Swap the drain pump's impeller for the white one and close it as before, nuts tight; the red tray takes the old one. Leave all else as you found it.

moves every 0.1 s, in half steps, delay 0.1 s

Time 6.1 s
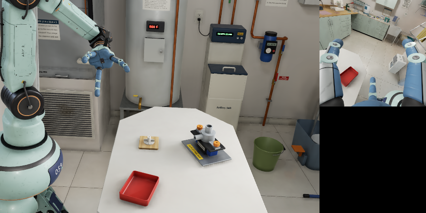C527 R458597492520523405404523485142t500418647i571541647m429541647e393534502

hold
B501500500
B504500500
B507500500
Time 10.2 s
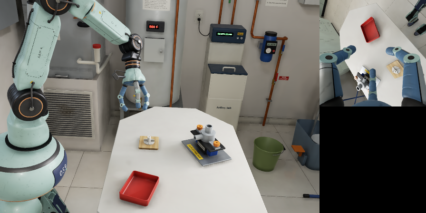C527 R485641520513585449485553584074t500449647i536521647m464521647e415538511

R556540561550562465500t500511500i489494500m511494500
R559534557547562468500t500512500i490494500m510494500
R563528555549564471500t500512500i495497500m505497500
R567522552548564473500t500513500i496498500m504498500
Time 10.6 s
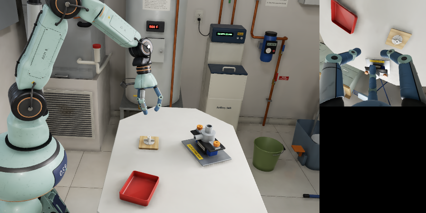C527 R498650533518595474537518591047t500462647i524514647m476514647e423541513

R572516549548566475500t500504499i497499499m503499499
R575510543548566477500t500510496i484491493m516491493
R575506539550566477500t500505500i499499500m501500500
R578502535551566479500t500512497i488493494m512493494
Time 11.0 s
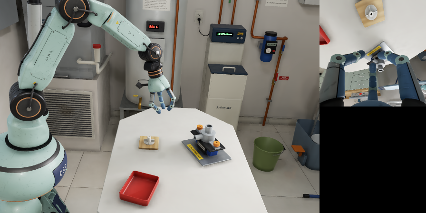C527 R515653544529596497577479560025t500473645i515509644m485509644e429545514

R579498529551566481500t500500502i507504503m493504503
R576494521547560484500
R569492514542554486500
R555490508536542489500
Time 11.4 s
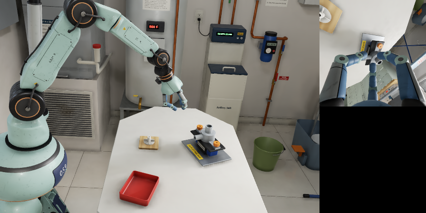C527 R532652550544589513589455506030t500476646i519511646m481511646e436548515

R538492503525528492500
R522494501515516494500
hold
hold
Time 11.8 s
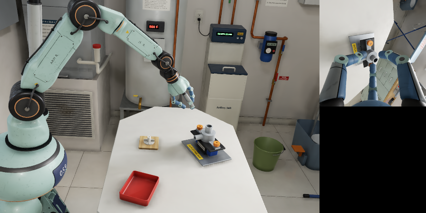C527 R540651551552584518585452481033t500475647i521512647m479513647e439550514

hold
hold
R506508503505516509500
R513516506512536518500
R523524507517556525500
